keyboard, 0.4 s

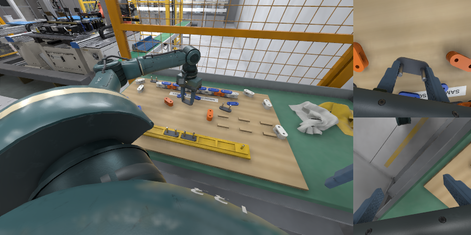R 366 281 49, 0 100 0, -64 0 77, 110. L 55 376 525, 0 100 0, -79 0 62, 45. Base. Head 50 44. Camera 459, 0 70 72, 100 0 0

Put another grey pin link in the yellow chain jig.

L> d29 r23 s87 q10 x10
